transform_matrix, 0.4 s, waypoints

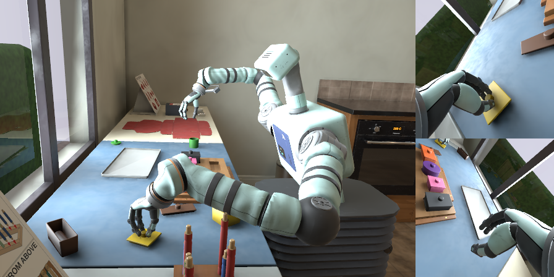R 478 -347 973, 0 1 -100, 87 50 1, 32, tips 13 17 105, 20 61 106, 6 62 105. L 594 345 822, 0 0 -100, -85 52 0, 8, tips 13 -29 103, 20 -51 105, 5 -50 104. Base. Camera 512 1026 1247, -8 -96 -26, -100 7 5
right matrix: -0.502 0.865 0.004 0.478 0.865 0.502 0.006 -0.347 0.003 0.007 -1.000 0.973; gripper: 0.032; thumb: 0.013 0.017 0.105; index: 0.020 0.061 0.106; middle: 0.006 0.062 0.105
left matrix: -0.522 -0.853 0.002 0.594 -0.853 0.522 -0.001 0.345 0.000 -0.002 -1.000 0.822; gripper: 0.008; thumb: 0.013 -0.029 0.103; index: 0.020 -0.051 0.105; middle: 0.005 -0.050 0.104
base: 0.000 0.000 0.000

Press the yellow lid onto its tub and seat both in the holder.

right middle: 0.006 0.061 0.105
left matrix: -0.522 -0.853 0.002 0.594 -0.853 0.522 -0.001 0.345 0.000 -0.002 -1.000 0.825; gripper: 0.000; thumb: 0.013 -0.035 0.102; index: 0.019 -0.046 0.104; middle: 0.005 -0.047 0.103
